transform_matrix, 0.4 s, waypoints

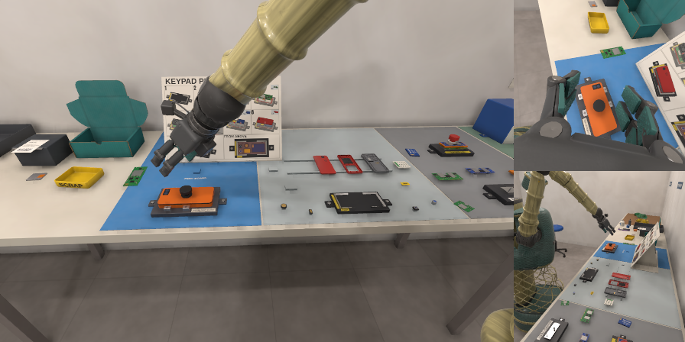R 688 17 162, 48 48 -73, 69 -72 -2, 72. Base. Camera 134 -25 469, 80 -24 -56, -29 -96 0
matrix: 0.540 0.694 0.476 0.688 0.498 -0.719 0.485 0.017 0.679 -0.025 -0.734 0.162; gripper: 0.072
base: 0.000 0.000 0.000

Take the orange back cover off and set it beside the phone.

matrix: 0.579 0.675 0.458 0.709 0.529 -0.738 0.420 0.015 0.621 -0.001 -0.784 0.136
